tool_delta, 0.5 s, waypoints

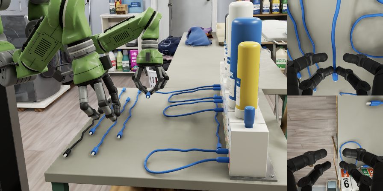R -96 295 810, 29 95 -5, 17 0 99, 26, tips 18 -21 130, 18 21 130, -18 16 147, -18 -16 147. L 7 372 1251, -4 96 -27, 99 0 -16, 26, tips 18 21 131, 18 -21 130, -18 -9 144, -18 9 144. Base. Camera 463, -1 29 96, 100 4 0

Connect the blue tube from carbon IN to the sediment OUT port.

R500500500500500500499t500501500i500500501m500500500r500500500 L566556479482499435499t500500500i500500500m500515493r500484492 B500500500
